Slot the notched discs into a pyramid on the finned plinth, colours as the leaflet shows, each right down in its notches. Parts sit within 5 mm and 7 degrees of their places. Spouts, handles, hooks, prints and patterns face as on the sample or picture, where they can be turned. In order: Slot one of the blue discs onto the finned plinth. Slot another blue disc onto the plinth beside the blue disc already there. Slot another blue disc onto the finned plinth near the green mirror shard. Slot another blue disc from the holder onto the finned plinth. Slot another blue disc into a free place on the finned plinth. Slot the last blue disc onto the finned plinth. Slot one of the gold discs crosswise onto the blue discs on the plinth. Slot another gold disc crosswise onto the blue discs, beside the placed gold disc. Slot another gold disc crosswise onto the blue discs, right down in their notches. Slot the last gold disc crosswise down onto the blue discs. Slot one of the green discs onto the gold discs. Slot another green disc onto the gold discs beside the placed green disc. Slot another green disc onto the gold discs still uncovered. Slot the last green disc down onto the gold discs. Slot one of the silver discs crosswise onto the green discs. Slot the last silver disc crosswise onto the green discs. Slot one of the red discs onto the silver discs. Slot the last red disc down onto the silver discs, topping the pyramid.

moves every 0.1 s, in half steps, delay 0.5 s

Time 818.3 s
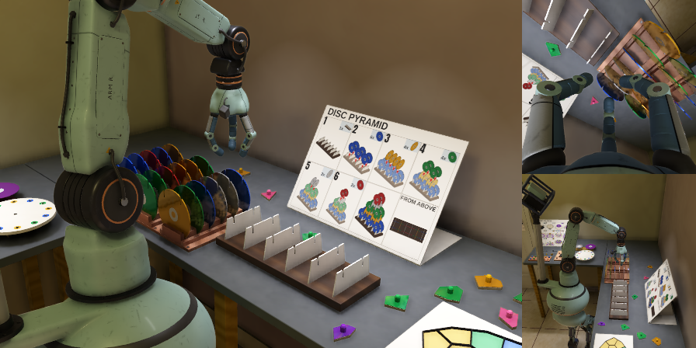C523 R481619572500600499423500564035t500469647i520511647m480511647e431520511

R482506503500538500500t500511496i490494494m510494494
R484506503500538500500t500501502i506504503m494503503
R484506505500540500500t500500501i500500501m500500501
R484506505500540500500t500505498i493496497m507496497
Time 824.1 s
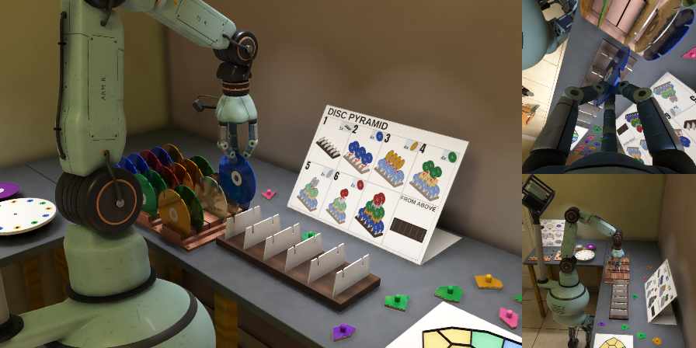C523 R491618555499600499573501568000t500492646i505505645m495504646e431519506

R591502436
R589504436500500500500
R587508439
R584512443m522482480
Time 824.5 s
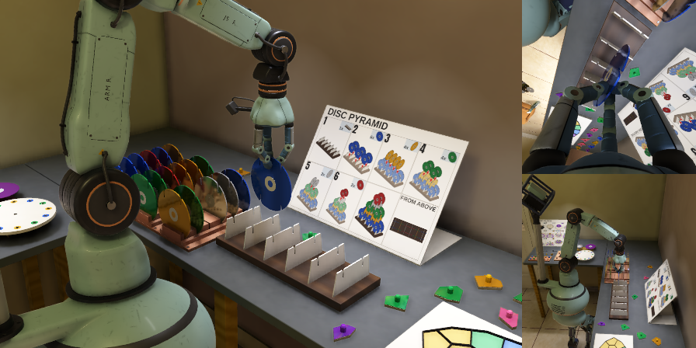C523 R510616541499600499573502569000t500492646i505505645m495504646e440520507

R574514448
R557518459
R540522471
R521524484
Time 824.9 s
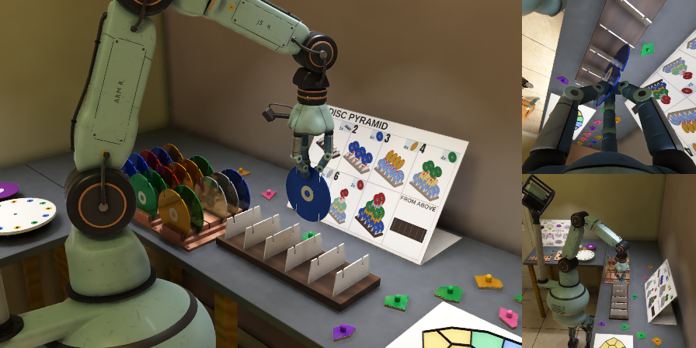C523 R532617526498600499573502569000t500492646i505505645m495504646e455523507

R510522495
R502516500
R500510500
hold
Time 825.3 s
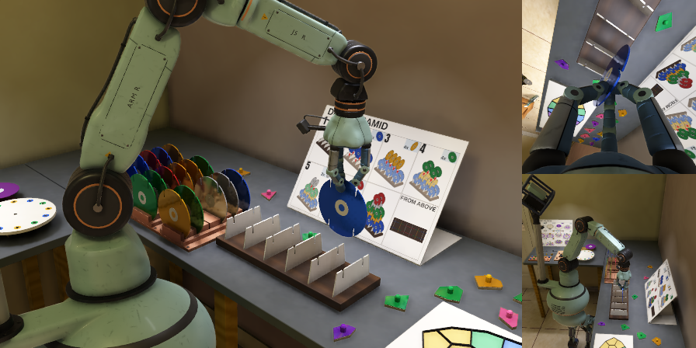C523 R545620517498600499573502569000t500492646i505504645m495504646e466527505

R500502500
Rt501522486i476484479
hold
hold
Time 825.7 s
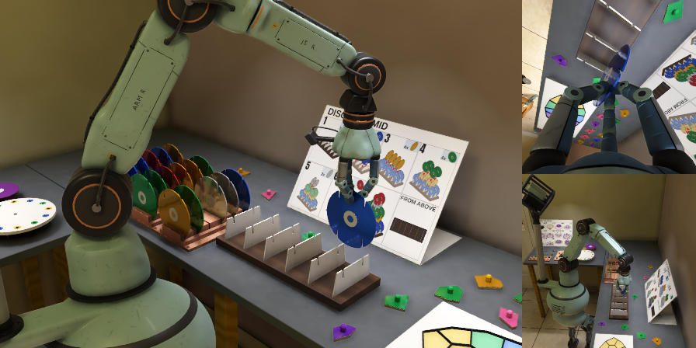C523 R547624516499600499573502569000t500492646i505504645m495504646e468528505

R502510502500498502500
R506520505502496502500
R506528505m521481480
R504532502500498502500
R502534500
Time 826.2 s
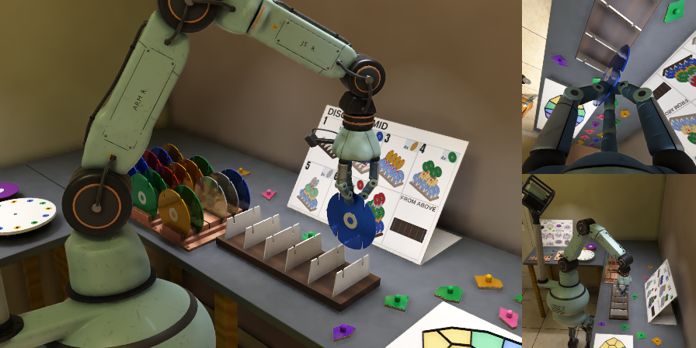C523 R547624516499600499573501569000t500492646i505504645m494504646e468528505

R500532500
R498534500
R498542500i477485480m525485479
R500544500
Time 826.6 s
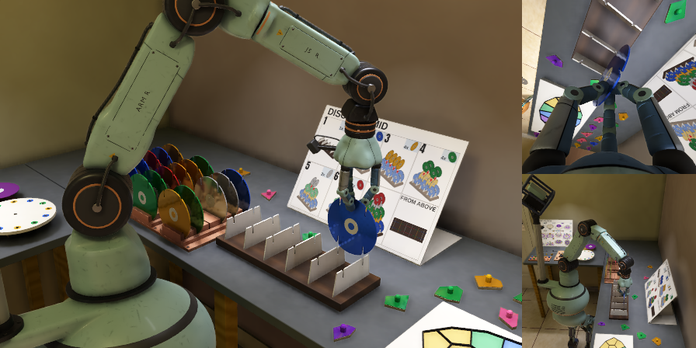C523 R548630516497600500571502570000t500492646i505504645m494504646e472530506

R500542500
R500534500
hold
R498522498
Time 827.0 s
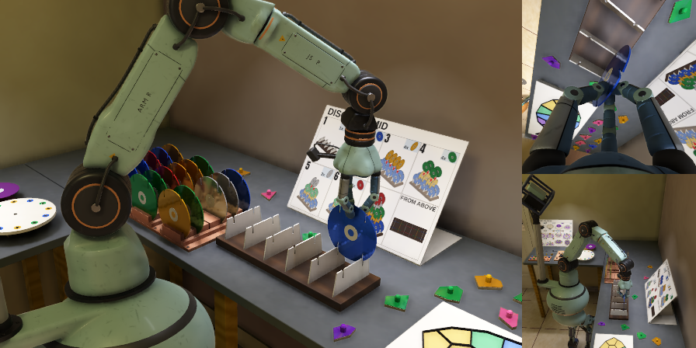C523 R548635516498600500571502570000t500493646i505505645m495505646e473531506

hold
hold
hold
R500524498
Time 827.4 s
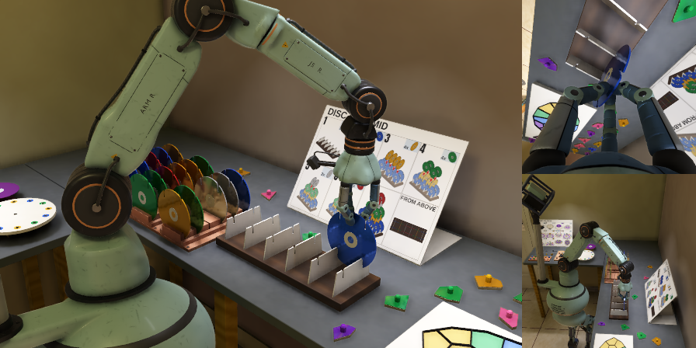C523 R548637517498600500571502570000t500493646i505505645m495505646e475532507

R500530498
R500532498
R500532498
R500530500
R498526500
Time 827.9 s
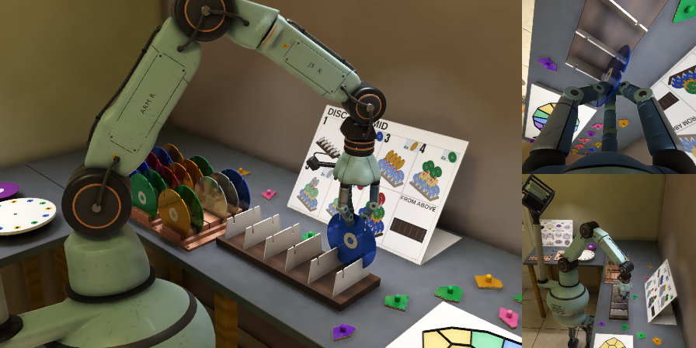C523 R548638517498600500571502570000t500493645i505505645m495505646e475532507

Ri477484481
R498522500
hold
hold
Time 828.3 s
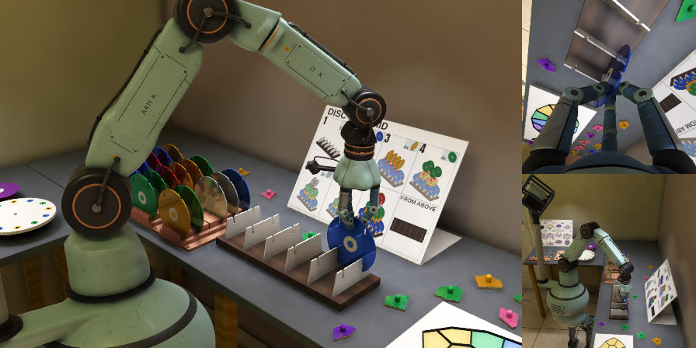C523 R548640516498600500571502570000t500493645i505505645m495505646e476533507

R498516500t500511494i487491492m513491491
R498508500t500499500i499500500m501500500
R498504500t500498500i502501500m499501500
R500498500t500496500i504502500m497502500
R500490498t500493500i506502500m494503500
R500480498t500491500i507501500m493502500
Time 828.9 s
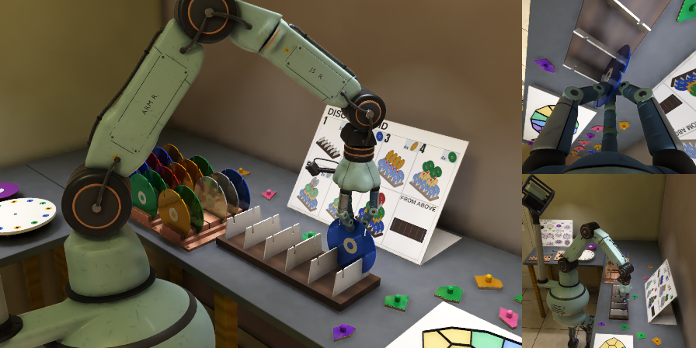C523 R548640516498600500571502570000t500493645i505506645m495505646e476533507

R500468500t500494501i506501501
R496458502i504500501m496500500
R489456513
R478458528
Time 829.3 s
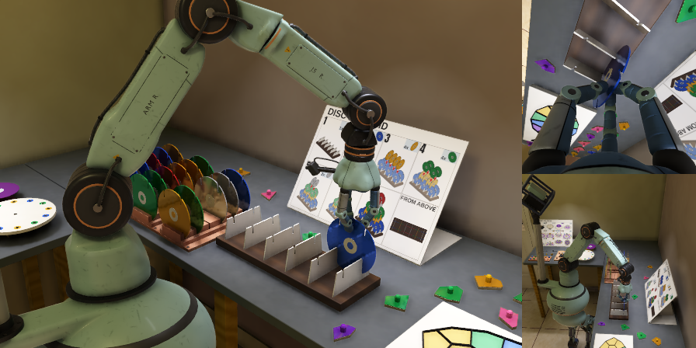C523 R548640516497600499571502570007t500488646i508508645m491508646e475533507

R462464547i501500500
R449470562
R440478573502500502500
R434484582
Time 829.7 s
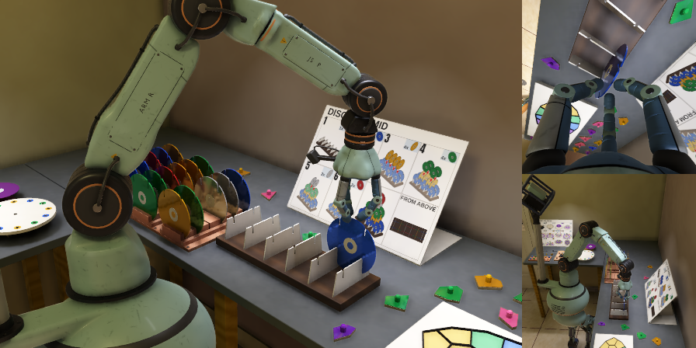C523 R546630518498600500571502570018t500482647i514509646m485509646e471530507

R433490584502502502500
R433494584
R430498582
R432500582502500502500
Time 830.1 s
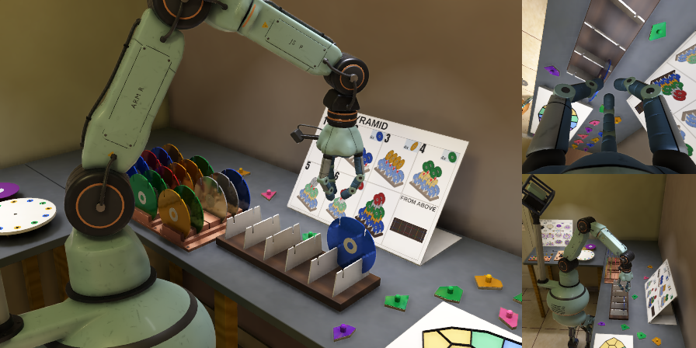C523 R536625530497600500571502570019t500482647i515509646m485509646e462526510

R433504584
R433506586502500502500
R433508584504502502500
R432510582
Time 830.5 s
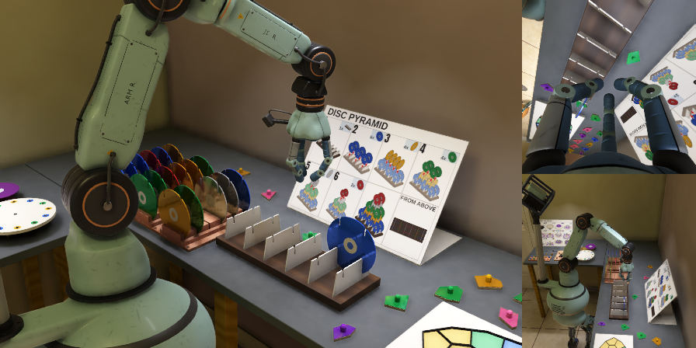C523 R521623548497600500572502570019t500482647i515509646m485509646e452524514

R432512582502500502500
R434516582
R440520575502500502500
R447520567
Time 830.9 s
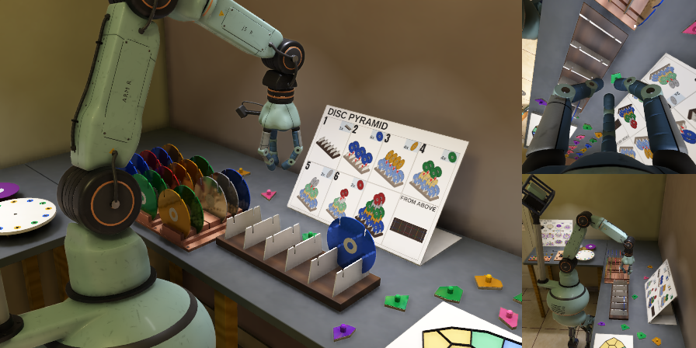C523 R506624567496600501572502569019t500482647i515509646m485509646e446524519

R456522554502500502500
R467522541
R480522524502500502500
R491522511
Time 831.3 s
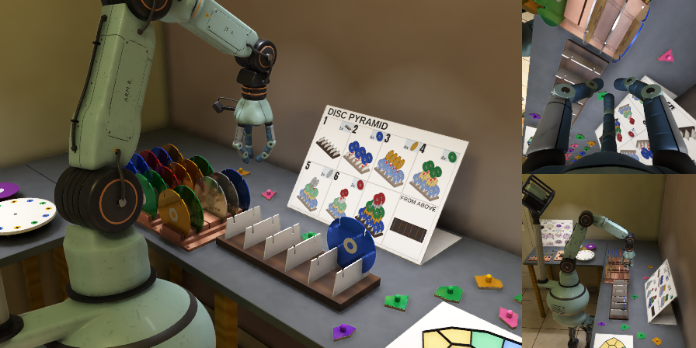C523 R492628584496600502572502569019t500482647i515509646m485509646e443527525

R498516504
R500508500
R500504500
hold
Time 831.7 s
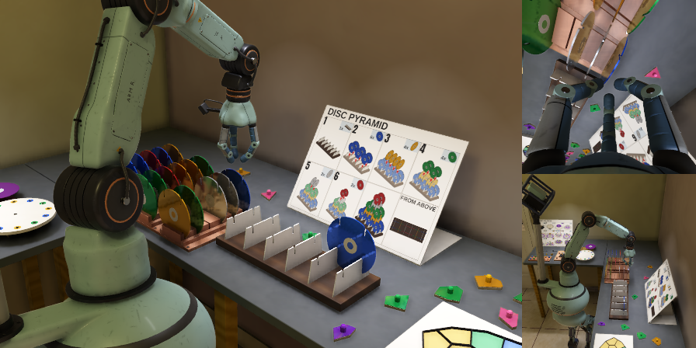C523 R484632594495600502572502569019t500482647i515509646m485509646e442529530

hold
hold
R500510500
R498522500502502500500t500505500i496498500m504498500
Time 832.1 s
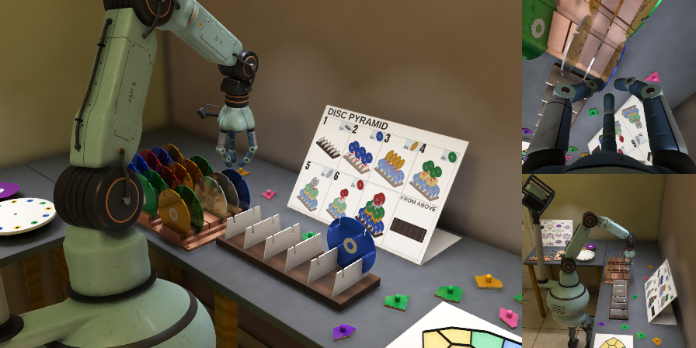C523 R484635594495600503572502569019t500482647i515509646m485509646e443530531

R498532502
R500536500t500505500i496498500m504498500
R500530500t500505500i496497500m504497500
R500520500t500505500i496497500m504497500
R500510500t500505500i496497500m504497500
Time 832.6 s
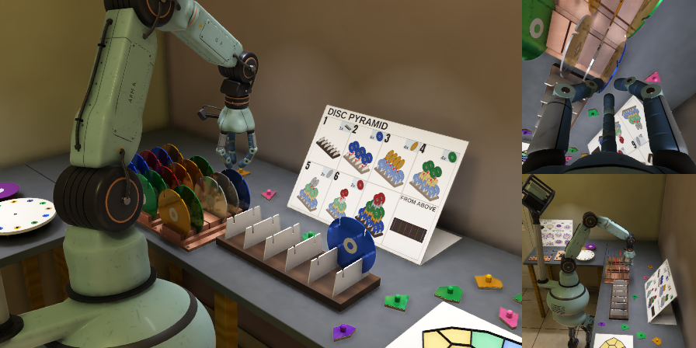C523 R484638594495600503573502568015t500485647i514508646m486508647e443530532

R500504500t500500499i500499500m505497500
Ri501500500m505497500
Rt500503499i498498499m502498499
Rt500512495i487493493m511493492
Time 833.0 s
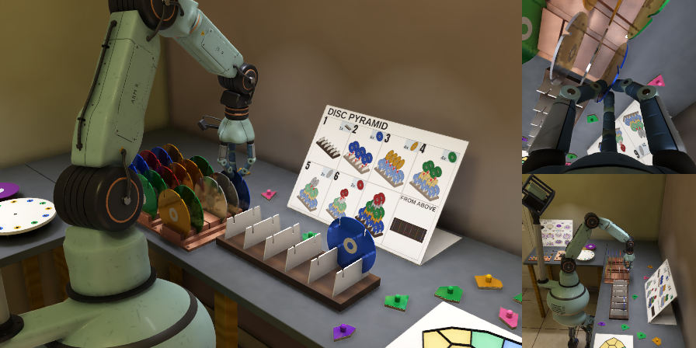C523 R484643594495600503573502568006t500489647i510506647m490506647e445532534

Rt500520490i478487485m520488484
Rt500524485i473484478m526484477
Ri475484479m525484478
hold
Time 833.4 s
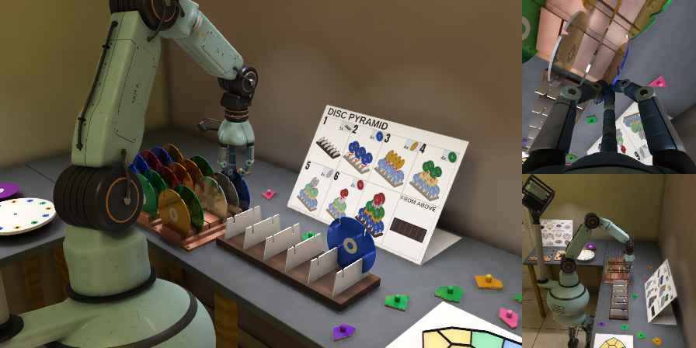C523 R484644594495600504573501568004t500489647i509505647m494505648e445532534

R500492500
R500482500m524484479
R500466500
R500452500
R500444498
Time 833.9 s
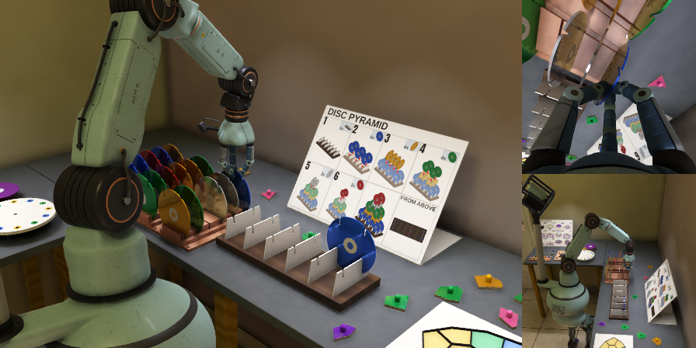C523 R484644594495600503573502568000t500492646i506505646m495505646e445532534

R503444492
R514450477
R525456458
R537462437498500500500
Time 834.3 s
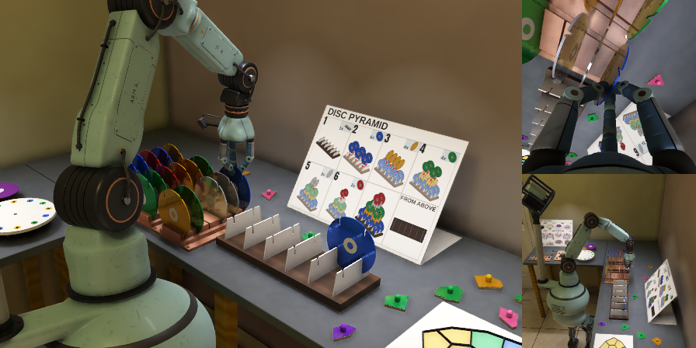C523 R484638594495600504573501568000t500492646i506505646m495505646e443530531

R548466420
R551472412498500498500
R553476407
R553482407496500498500
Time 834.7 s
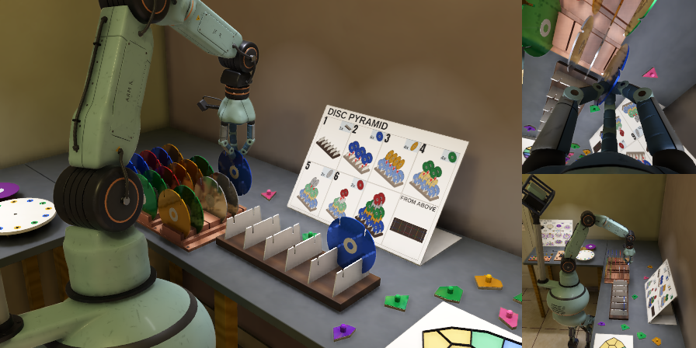C523 R486626589495600504573501568000t500492646i506505646m495505646e441526525

R555486407
R557490407496498498500
R555492407
R554494405
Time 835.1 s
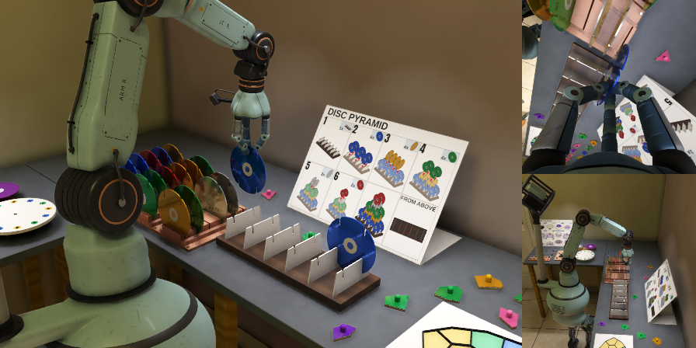C523 R496620573495600504573501568000t500492646i506505646m495505646e440522516

R554496405496500498500
R554500405
R556502405
R556504405498500498500
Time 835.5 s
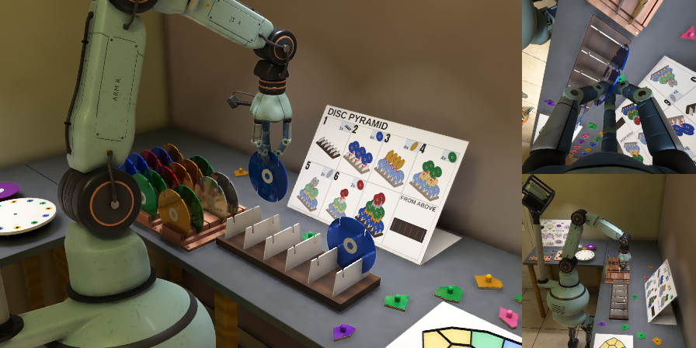C523 R508617553496600502572502569000t500492646i506505646m495505646e442521510

R555506407496500496500
R549510414
R544514424
R537518441
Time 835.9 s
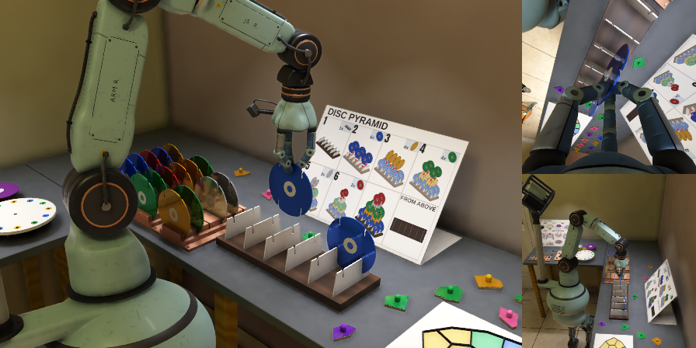C523 R520616532496600501572502569000t500492646i506505646m495505646e446521506

R527522458498500498500
R514524477
R503524492
R502516498
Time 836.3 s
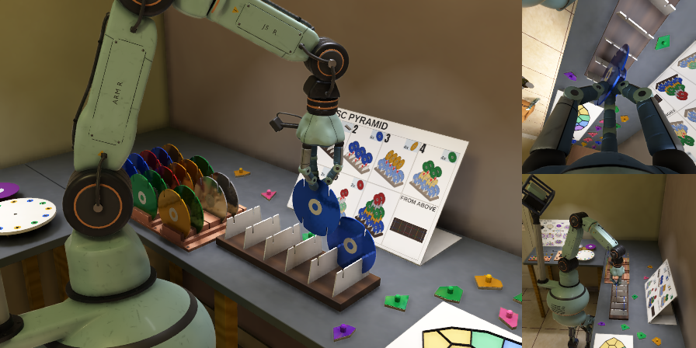C523 R531618513498600500572502569000t500492646i506505646m495505646e454522502

R500508500
R500504500
hold
hold
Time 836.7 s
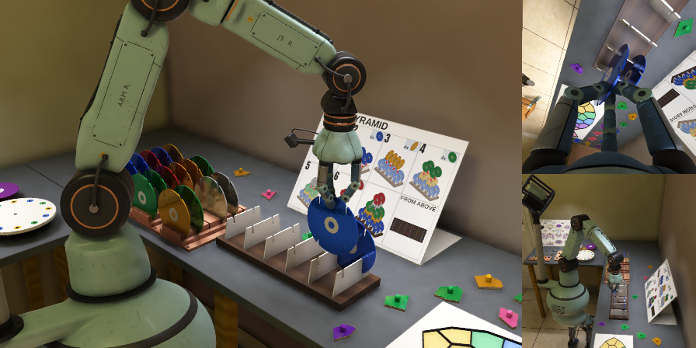C523 R536623505498600499572502569000t500492646i506505646m495505646e459523501

hold
hold
R500508500
R500516500502502502500
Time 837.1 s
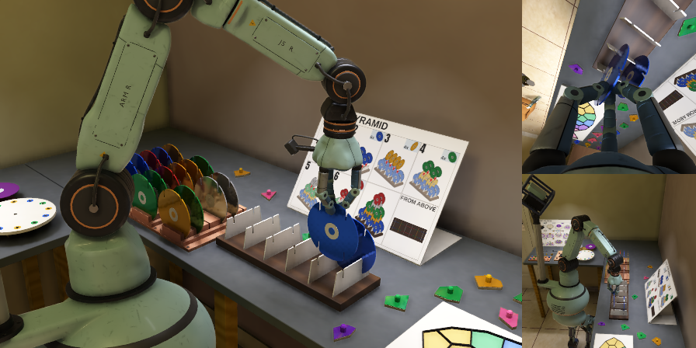C523 R536625505498600499572502569000t500492646i506505646m495505646e459523501

R500524498
R500532498502500502500
R500534500
R500532500
R500544500
R500558500
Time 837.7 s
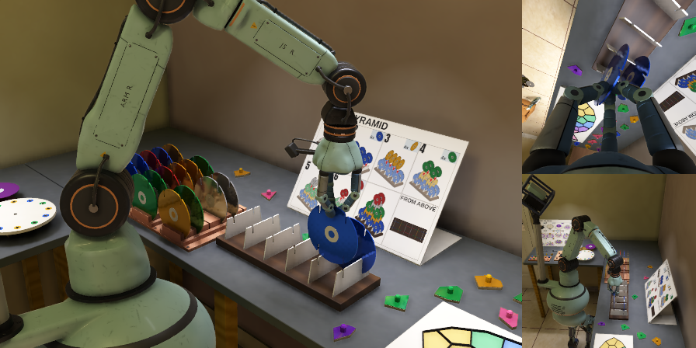C523 R536628505498600500573502568000t500492646i506505646m495505646e461524501

R500556500
R498548500
R498536500
R498526500
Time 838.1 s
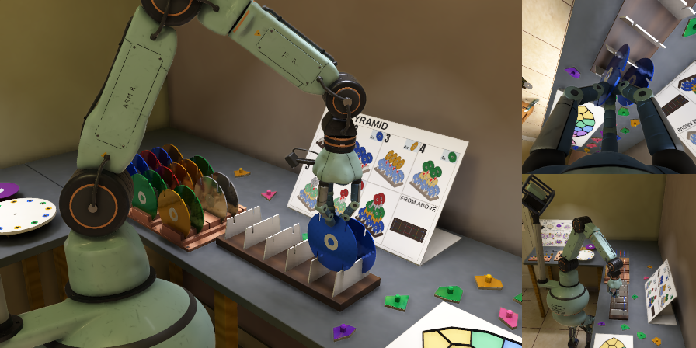C523 R536633505498600501573501569000t500493646i505505645m495505646e464525502

R500524500
R500524500
hold
hold
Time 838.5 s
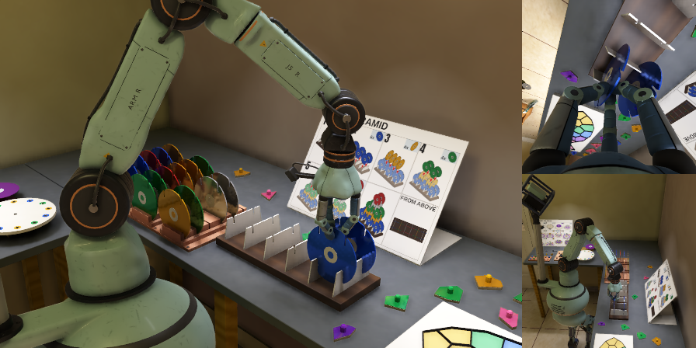C523 R536640505498600500573501569000t500493646i505505645m495505646e467527502

hold
R500514500t500511494i487491491m513491491
R500508500t500499500i499500500m501500500
R500504500t500498500i502501500m498501500
R498500500t500496500i503502500m497502500
R498490500t500492500i506503500m493503500
R500480500t500491500i507502500m493502500
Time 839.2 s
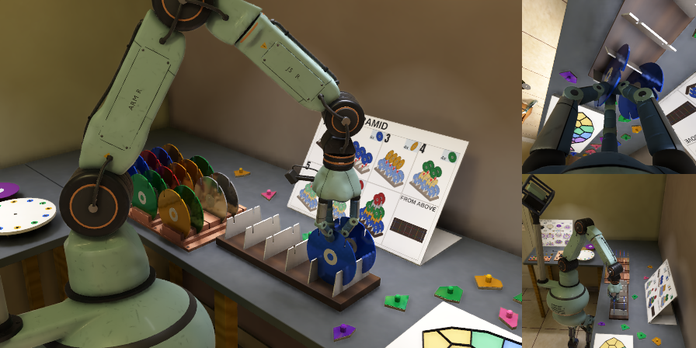C523 R536640505498600500573501569000t500493645i505505645m495505646e467527502

R500468500t500494500i507501500m493501500
R496460504t500498501i504500501
R486462519
R473466536
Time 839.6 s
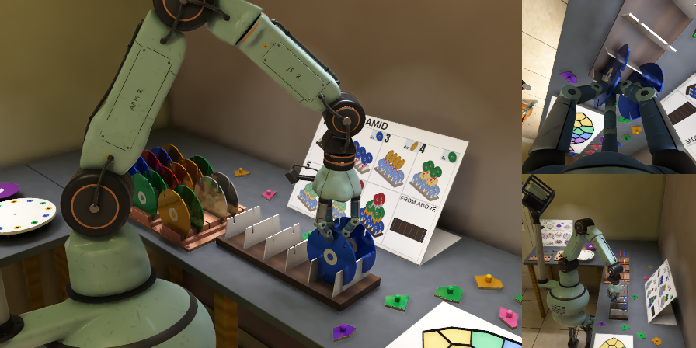C523 R536639505497600500573502569007t500488646i509508646m492508646e467527502

R454472556
R442474571
R434480582
R433484586
